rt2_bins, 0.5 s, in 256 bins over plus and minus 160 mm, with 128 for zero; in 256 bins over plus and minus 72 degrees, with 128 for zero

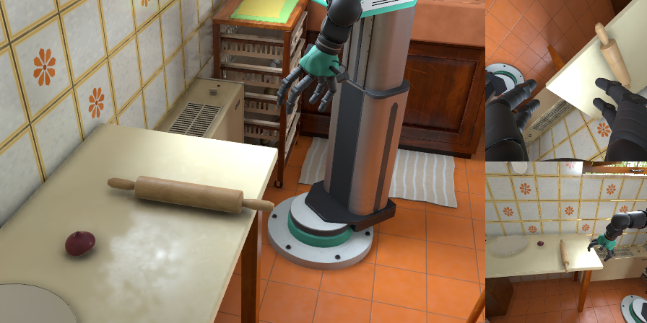R 552 530 1071, 27 -16 -95, 96 9 26, 91, tips 18 -53 146, 18 53 146, -18 53 146, -18 -53 146. Camera 1265 1476 1705, -41 -71 -56, -87 50 0

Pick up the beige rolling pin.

0 217 108 136 152 113 58 71 128 128 128 128 128 128 128 128 128 128 128 128
